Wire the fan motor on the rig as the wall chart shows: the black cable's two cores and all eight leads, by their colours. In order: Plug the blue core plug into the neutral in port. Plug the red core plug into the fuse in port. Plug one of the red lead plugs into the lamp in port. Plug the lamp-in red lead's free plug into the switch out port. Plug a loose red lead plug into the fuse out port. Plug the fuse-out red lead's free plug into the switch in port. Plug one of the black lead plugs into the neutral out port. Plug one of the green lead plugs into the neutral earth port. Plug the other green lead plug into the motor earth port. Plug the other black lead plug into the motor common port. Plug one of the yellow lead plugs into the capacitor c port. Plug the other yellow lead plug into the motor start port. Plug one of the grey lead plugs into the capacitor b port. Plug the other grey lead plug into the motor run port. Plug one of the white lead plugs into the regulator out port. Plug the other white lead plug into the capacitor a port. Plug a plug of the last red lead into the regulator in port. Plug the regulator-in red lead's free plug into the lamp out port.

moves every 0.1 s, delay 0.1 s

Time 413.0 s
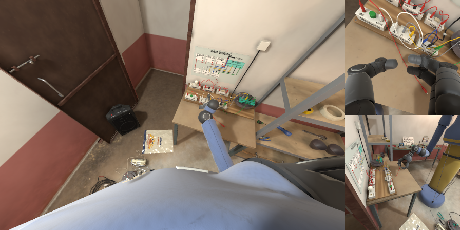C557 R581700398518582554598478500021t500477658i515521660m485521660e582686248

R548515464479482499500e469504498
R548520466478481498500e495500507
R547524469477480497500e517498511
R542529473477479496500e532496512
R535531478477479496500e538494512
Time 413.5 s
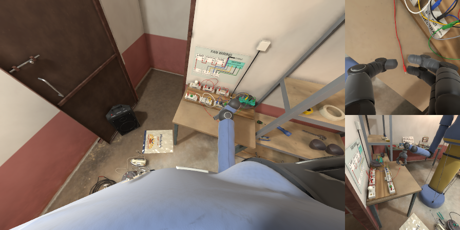C557 R609712378507598519588485546021t500477658i515521660m485521660e576688246

R523530484481483496500e531494511
R514527490486487497500e520495508
R506523494493493498500
R502516497
R499508498
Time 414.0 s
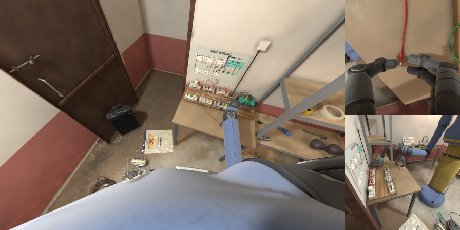C557 R616727372510600499576493564021t500477658i515521660m485521660e584686248

R499501499500500500500
hold
hold
hold
R500505500t500501500i500499500m500499500
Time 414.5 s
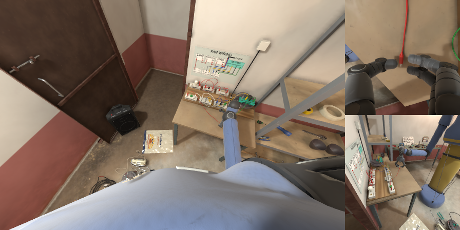C557 R616727372510600499576493565021t500477658i515521660m485521660e584686248

R500512500t500506497i500495498m500495498
R499514499t500502499i500498499m500498499
R499512499t500507497i500494498m500494498
R499510499t500500501i500499500m500499500
R499507499t500498502i500502501m500501501
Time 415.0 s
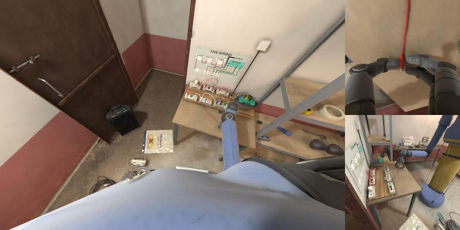C557 R616734372509600499576493564010t500483656i515516658m485516658e581687248

Ri500503502
hold
hold
Rt500506500i500495500m500496501
hold
Ri500495500m500495500
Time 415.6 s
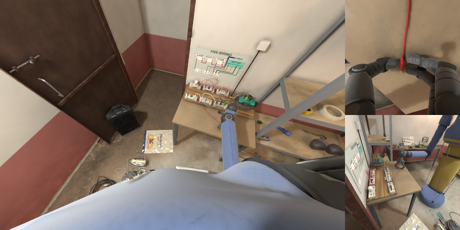C557 R616735372510600499576493564011t500483659i515517660m485517660e581687248

Rt500504500i500495500m500495500
Ri500495500m500495500
Rt500498500i500495500m500499500
Rt500502498i500498498m500497498
Rt500504498i500497498m500496498
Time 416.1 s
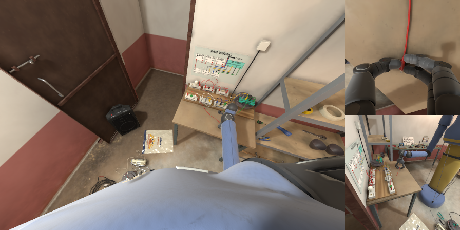C557 R616735373510600499576493564004t500486659i515511661m485513661e581687248

R499498499
R499496499t500504498
R500493499t500505497
R500490500i500497498m500495497
R499488500
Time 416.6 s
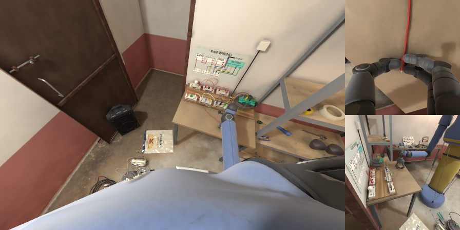C557 R616734372510600499576493564003t500486659i515511660m485513661e582687248

R499486499t500506497i500496498m500494497
R499488499
R499493499t500507496i500495497
hold
Ri500494497m500493496
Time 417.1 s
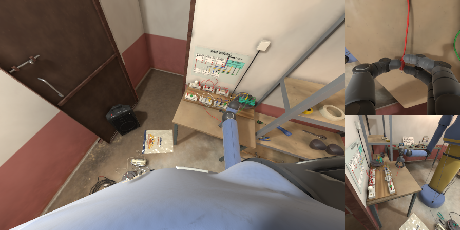C557 R616729373510600499576493565003t500486659i515511660m485513661e583686248

hold
R499490499
R499476500
R500460500506502498500
R500448500515505496500
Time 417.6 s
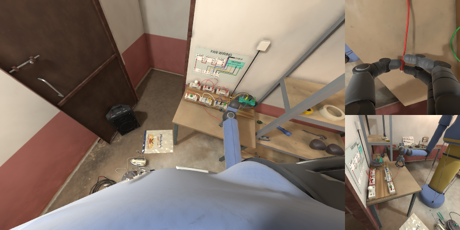C557 R616723373510599500576492564003t500486659i515511660m485513661e586686247

R499443499522509495500
R499446500525513497500
R499453502526516499500
R500460504525519500500
R500467505524521500500
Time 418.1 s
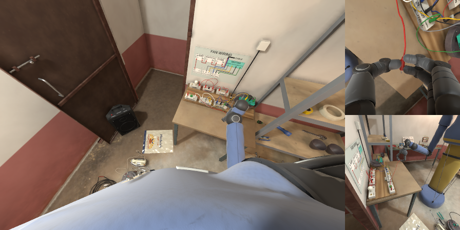C557 R616696375519591536586467538003t500486659i515511660m485513661e580687234

R501472505523522501500
R500477504522521501500e511496481
R500481504520520501500e530492490
R499485504517519501500e541490502
R499486505516519501500e519497514
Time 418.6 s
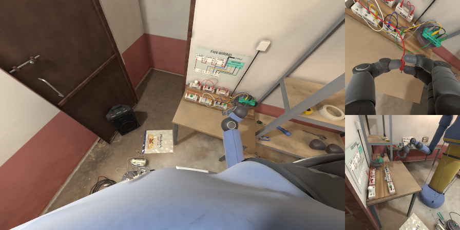C557 R618684378536573558592463490003t500486659i515511660m485513661e594683227

R498487506517520500500e484507519
R496489506517522499500e462512520
R497489507518524498500e454512521
R498490508518525498500e451510523
R499492509518526497500e453508527
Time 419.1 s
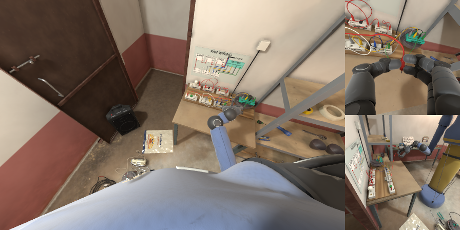C557 R618677382559554560580474446003t500486659i515511660m485513661e577687237

R499494509517525496500e454505530
R498495509516523495500e451504530
R498496509514521495500e452502530
R498497508512520495500e445499530
R498497508510517495500e441496528
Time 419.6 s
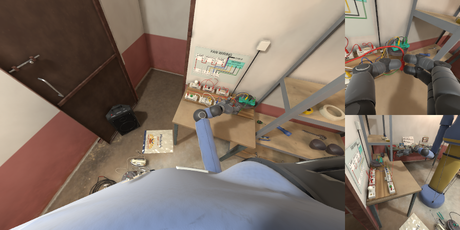C557 R619675385583535543549490413003t500486659i515511660m485513661e553689252

R498498508507511496500e453495522
R500498508504506497500e473496515
Re489498508
R500499501500500500500
hold
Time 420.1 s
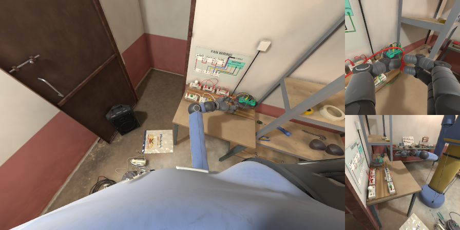C557 R620674388591527533535496406003t500486659i515511660m485513661e539687259

hold
hold
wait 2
R499499499
hold
hold
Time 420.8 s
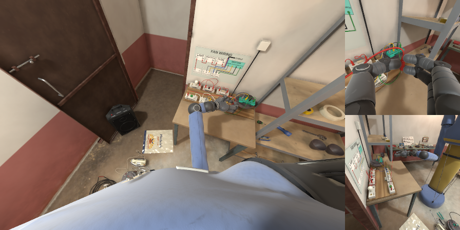C557 R620675389590528533535496407003t500486659i515511660m485513661e539687259

hold
B501498504
B503493514
B506486527
B508480540
B511474552
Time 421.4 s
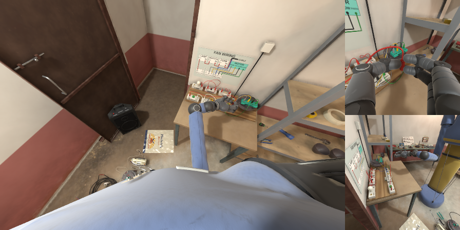C557 R621674389590528533536496407003t500486659i515511660m485513661e541687261

B514469562
B516465570
B518463575
B518461577
B518462577
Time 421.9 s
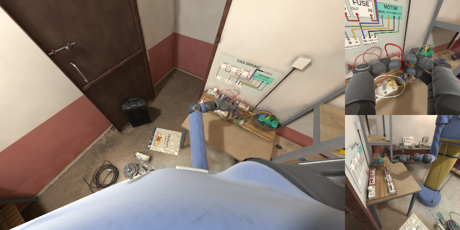C557 R620675389590528533535496407003t500486659i515511660m485513661e540687261

B517464574
B516466568
B513470559
B511476548
B508482536
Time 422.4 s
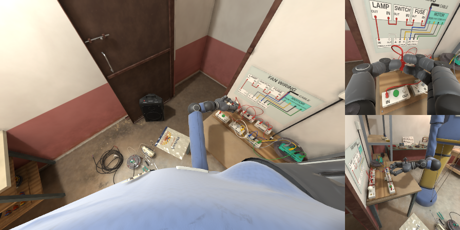C557 R619675389590528533535496407003t500486659i515511660m485513661e538687258

B505488523
hold
R499498498
hold
hold
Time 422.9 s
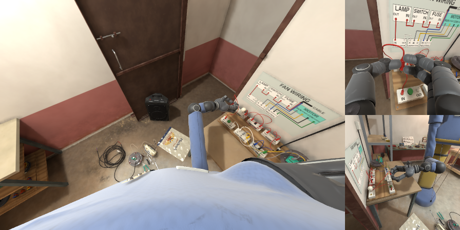C557 R619674388590528533535496407003t500486659i515511660m485513661e539687258

hold
hold
hold
hold
hold
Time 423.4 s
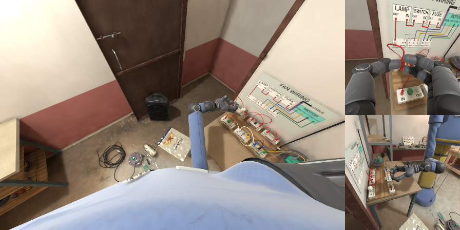C557 R620675389590528533535496407003t500486659i515511660m485513661e539687258

hold
hold
hold
R500502499e501503502
R499509499e501510502
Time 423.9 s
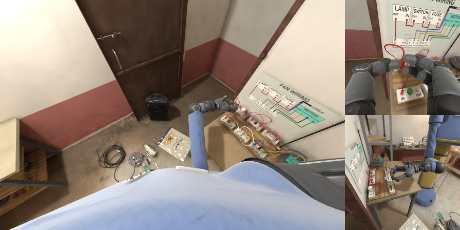C557 R620675389590528533535496407003t500486659i515511660m485513661e539688259

R499517499e501518501
R499522499e501522500
R499524499e501522500
R499522499e501521500
R499517499e501521502
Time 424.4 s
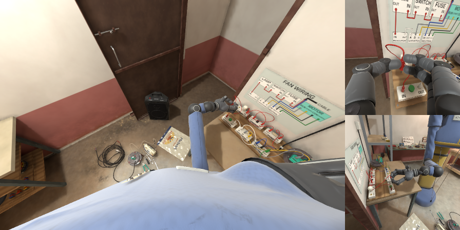C557 R620676389590528533535496407003t500486659i515511660m485513661e539688258

R499508499e500517504
R499501499
hold
hold
hold
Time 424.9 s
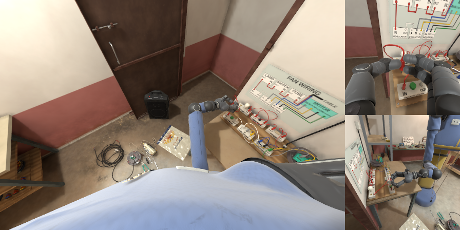C557 R620674389590528533535496407003t500486659i515511660m485513661e539687259

hold
hold
hold
hold
hold
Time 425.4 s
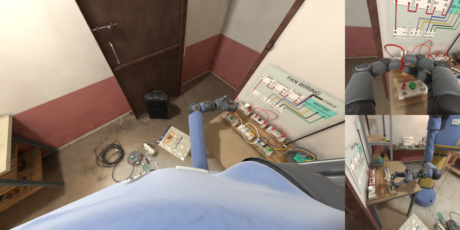C557 R620675389590528533535496407003t500486659i515511660m485513661e539687259

hold
hold
R509503507500502500500e494498511
R519508516500504499500e488495523
R529513525501507498500e495493538
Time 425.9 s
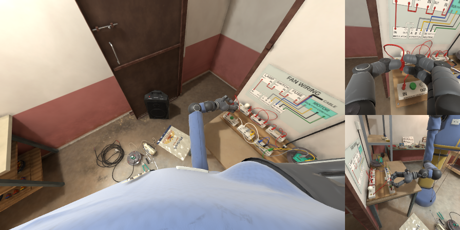C557 R623676391591528531534496406003t500486659i515511660m485513661e537686264

R535516530502511496500i500494495e497489551
R539519530502514494500e499485560
R538521528501515493500e491479565
R536521522501515491500e486475566
R531521518501514490500e489471566
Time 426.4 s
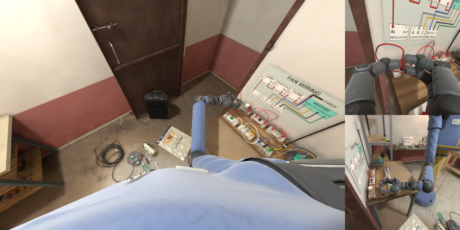C557 R643686404598518510511495401003t500486659i515511660m485513661e534678293

R528520514501513490500e501470563
R527520510500511491500e507469559
R523518506500507493500e507473548
R515513502500503497500e504482528
R507506499e502492513
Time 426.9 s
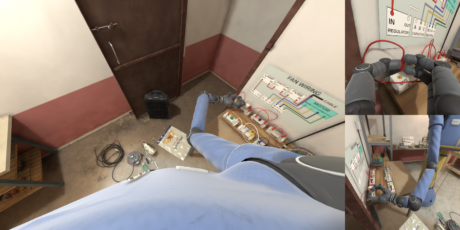C557 R657697409600501491491496401003t500486659i515511660m485513661e535665317

R502501498
hold
hold
hold
hold
hold
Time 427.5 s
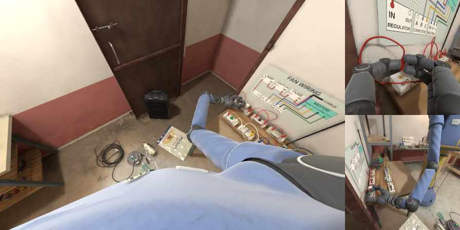C557 R658699409600502491491495401003t500486659i515511660m485513661e535664318

hold
hold
hold
R500497498
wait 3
R497503500
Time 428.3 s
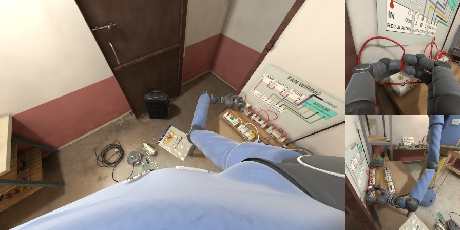C557 R659699409600502491491495400003t500486659i515511660m485513661e535665318

R496507500
R498507499
R502505498
R503503498t500508496i500494497
R501502499
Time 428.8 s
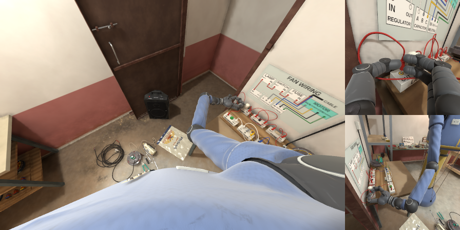C557 R659702409600502491491496401003t500486659i515511660m485513661e536664319

hold
hold
hold
hold
hold
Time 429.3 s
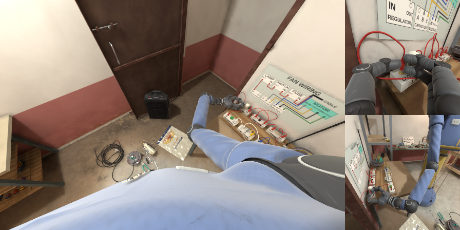C557 R659703410600502491491496401003t500486659i515511661m485513660e536664319

hold
hold
R501499498
R501500498
R501503498
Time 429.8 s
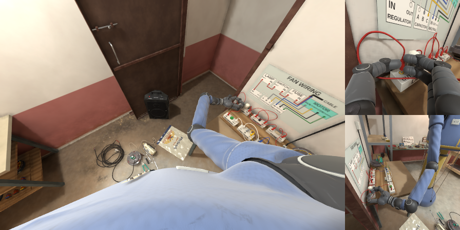C557 R659703409600502491491496400003t500486659i515511660m485512660e537664319

R500504499
R499503499
hold
hold
hold
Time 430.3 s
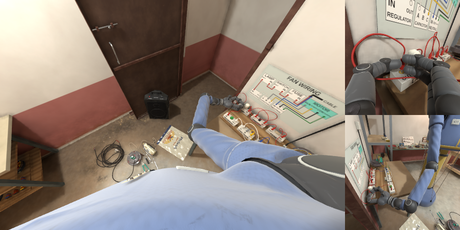C557 R660704410600502491491496400001t500487659i515508659m485513660e537663320

hold
Rt500507496i500498499m500493497
Rt500501497i500503500m500498498
Rt500495499i500509501m500503499
Rt500493500i500510502m500505500
Ri500510502m500505500
Ri500507501m500504500
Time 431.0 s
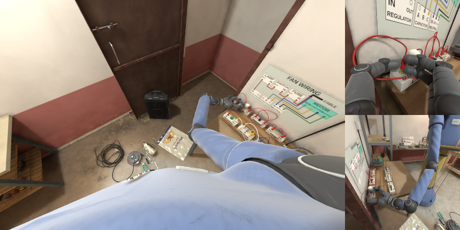C557 R660704410600502491491496401013t500482659i515517660m485517660e537664320

Rt500499500m500502500
hold
R500495499i500498499
R503486499i500497498
R504483498i500496499
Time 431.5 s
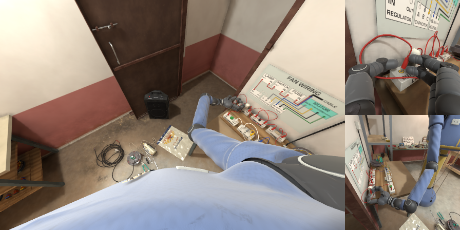C557 R660704409600502491491495401019t500480659i515522661m485519660e537664319

hold
R499496498
R499498499i500499500
hold
hold
hold
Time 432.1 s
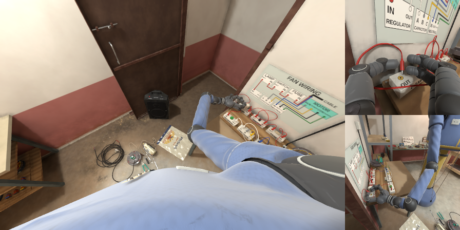C557 R661700409600502491491495400017t500480659i515519660m485519660e536665318

R501500499499500500500
R504502499498500500500
R506502498498500500500
R506502498498500500500m500500501
R506502498497500500500
R507502498497500500500
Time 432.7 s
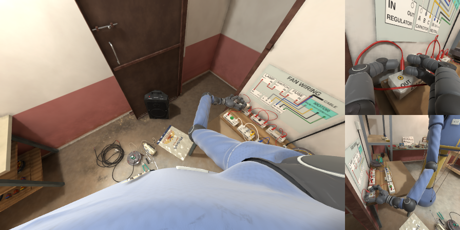C557 R663702409600502491491492401015t500480659i515518659m485517658e539664319

R509503498497500500500m500503503
R510503498i500502502
R510502498499499500500i500502503m500504503
Ri500503504m500504503
hold
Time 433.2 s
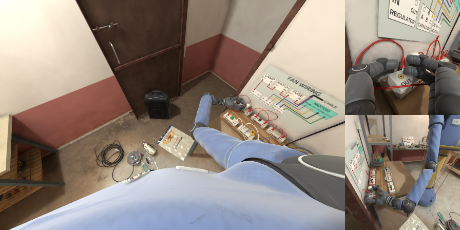C557 R664703409599501490490487401015t500480659i515517658m485517659e542663322

Ri500503505m500505504
Ri500504505
hold
Ri500504506m500505504
hold
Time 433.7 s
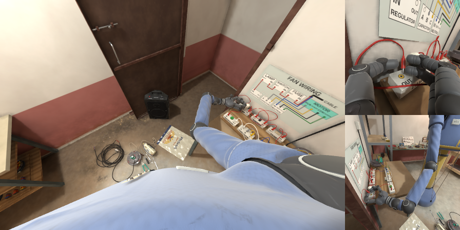C557 R664703410599501489489487401015t500480659i515517659m485518660e542662322

Rm500506504
Ri500505505m500506503
Ri500505505
hold
Ri500506505m500506503
hold
Ri500506506m500507503
hold
Ri500506506
Ri500507506
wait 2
R506499497500499501500
R501498498500500500500
R500498498i500507505m500506502
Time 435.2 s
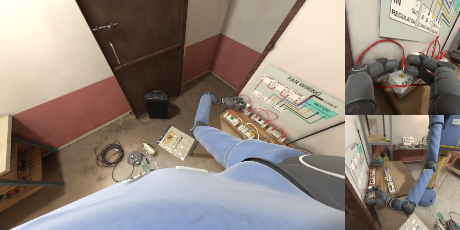C557 R663704410599501488489487402017t500480659i515518661m485520661e541662323

hold
Ri500507503m500504501
Ri500507502m500503501
R502498497
Rm500502501
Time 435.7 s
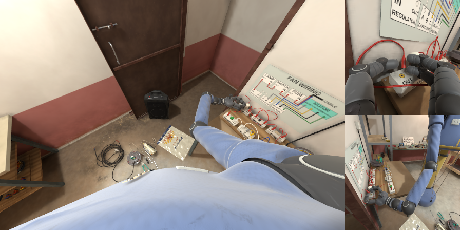C557 R662704410599501489489487401018t500480659i515519662m485521661e540662323

Ri500506502e509502500
Ri500505501m500501500e514503499
R500497497t500499500i500506501
R495497497i500505501e506500500
R487494498i500505501e499500500
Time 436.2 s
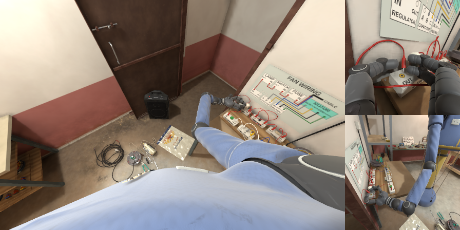C557 R661703410599501489489487401020t500479659i515523662m485522661e543663321

R480488500i500502500m500499499
R476483501501499501500i500497498m500498499
R478480499504496504500i500495498
R482478496508493507500
R484477494509491508500
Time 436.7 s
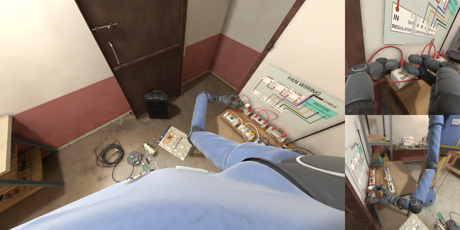C557 R652697410600506493493491401020t500479659i515521661m485520660e536666316

R485477494508491508500e491519463
R487481494504490509500e505520463
R490484493500489510500e514520463
R491484493498488510500e517517465
R491484493498488509500e517515469
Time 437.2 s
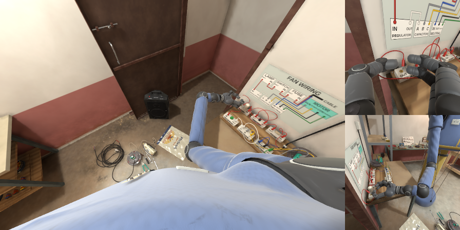C557 R645687408596525514515499401019t500479659i515520660m485520660e533678292

R490484493498488510500e509511474
R492485494499489509500
R495490496
R498496498500498501500
hold
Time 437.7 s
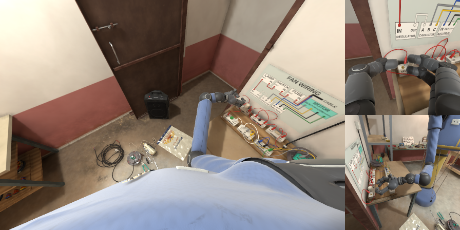C557 R642682407589536527529500404019t500479659i515520660m485520660e535681283

hold
hold
hold
R500501502499505504500
R501506507498508508500
R501510512495505515500
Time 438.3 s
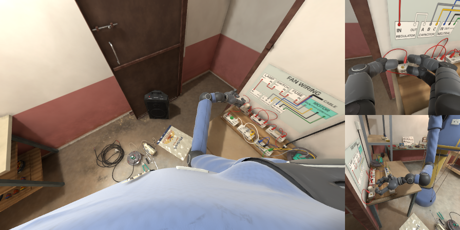C557 R642683407589539523525500403019t500479659i515520660m485520660e533679290

R502513511494498521500
R502510509494489521500
R502509505494481518500e513501503
R502508503494475514500
R503507502495473511500
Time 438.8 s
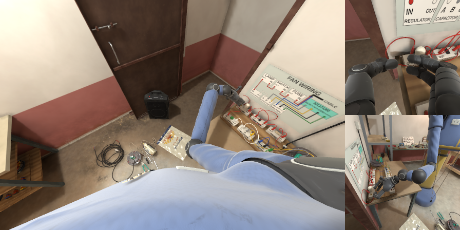C557 R643690412571565527536499407019t500479659i515520660m485520660e534675298

R502506502495473509500
R502506502494472508500
R502506502494471507500
R503505502495472506500
R502504501496476504500
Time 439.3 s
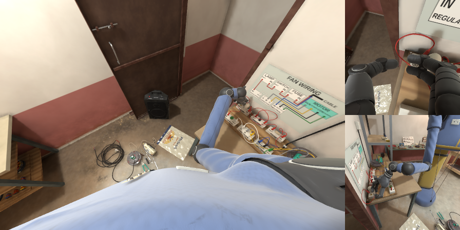C557 R644695415538579548579499439019t500479659i515520660m485520660e546680292

R501502500496480503500
R500502500498486502500
R501503501499492501500
hold
hold
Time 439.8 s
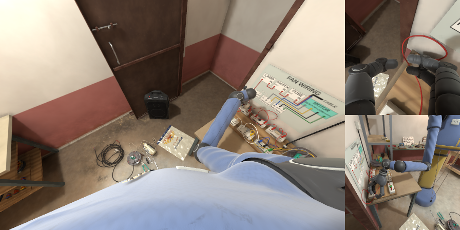C557 R644698416521583551593500462019t500479659i515520660m485520660e545678295

hold
hold
hold
R499501506498507497500t500499500
R499504511495514494500t500501499i500498499m500498499
